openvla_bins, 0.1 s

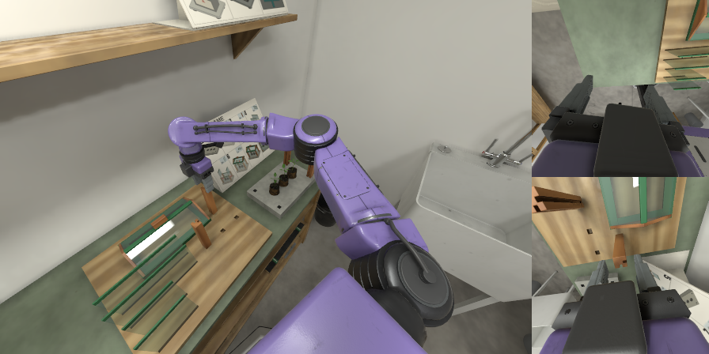R -215 25 659, 0 70 72, -79 -44 43, 48. L -562 259 173, 0 70 72, 80 -43 42, 94. Base. Head -37 46. Camera 685, 0 -70 -72

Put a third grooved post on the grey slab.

128 137 136 128 128 128 131 128 128 128 128 128 128 255 128 128 128 128 128
